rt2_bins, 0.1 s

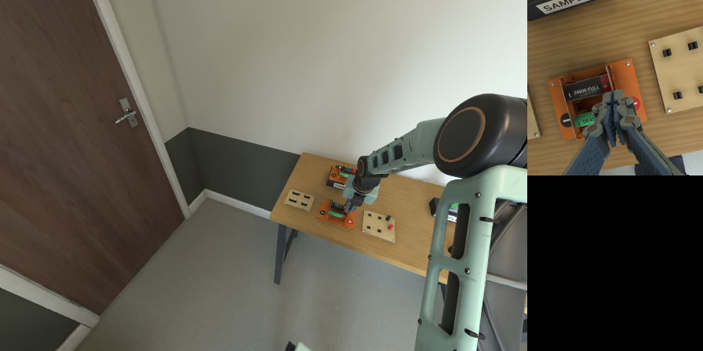R 603 167 65, 27 4 -96, 14 -99 0, 0. Base. Camera -9 180 699, 63 39 -67, 53 -85 0

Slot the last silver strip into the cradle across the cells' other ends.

0 129 129 127 128 128 128 255 128 128 128
